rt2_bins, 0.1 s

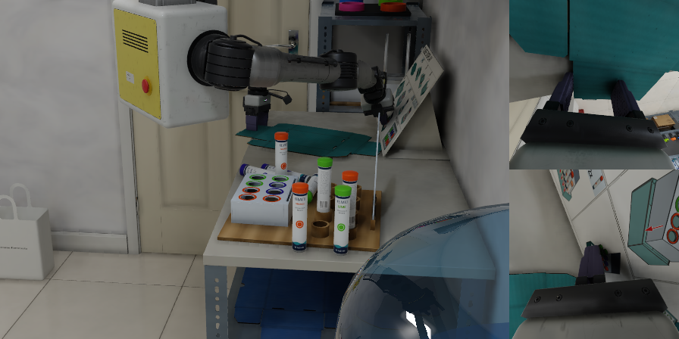R 760 41 917, 55 17 -82, 63 -73 27, 0. L 447 310 876, -9 -6 -99, -85 -52 10, 62. Base. Camera -741 -1607 1528, 49 80 -34, 85 -52 0

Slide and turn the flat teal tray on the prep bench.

0 128 128 128 128 128 128 246 127 127 128 128 128 128 93 128 128 128
